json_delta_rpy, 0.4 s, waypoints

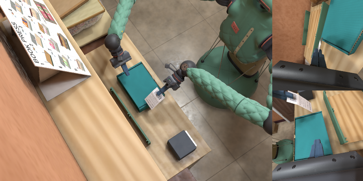R 855 -149 131, 0 67 -74, 100 0 0, 0. L 777 61 164, 83 0 -55, -55 0 -83, 0. Base. Camera 1188 518 1776, -18 -31 -93, -84 54 -2

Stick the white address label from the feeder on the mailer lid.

{"right": {"position": {"x": -0.2, "y": 0.0, "z": 0.2}}, "left": {"position": {"x": 15.6, "y": -134.7, "z": -7.1}, "rotation": {"roll": 0.0, "pitch": -0.3, "yaw": -0.5}}}
